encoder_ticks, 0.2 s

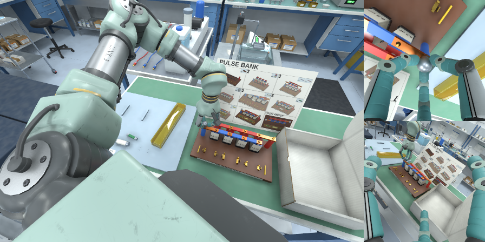R joints -13 32 58 140 -88 99 -144, 279 -277 332, 52 84 -12, 84 -53 -11, 142, tips 0 -82 147, 71 41 147, -71 41 147. L joints 105 39 -129 109 -106 69 -141, 466 223 107, 0 0 -100, -99 13 0, 20, tips 0 18 146, 15 -9 146, -16 -10 146. Torso joints 454. Base. Head 39 51. Camera 85 46 634, 49 39 -78, 62 -78 0
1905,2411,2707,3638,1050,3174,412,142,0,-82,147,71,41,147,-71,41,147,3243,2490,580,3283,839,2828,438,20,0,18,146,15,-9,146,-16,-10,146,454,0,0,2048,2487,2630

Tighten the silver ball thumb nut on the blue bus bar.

1905,2411,2707,3639,1050,3174,412,142,0,-82,147,71,41,147,-71,41,147,3245,2491,579,3285,839,2829,439,6,0,4,139,1,0,137,0,0,137,454,0,0,2048,2487,2630
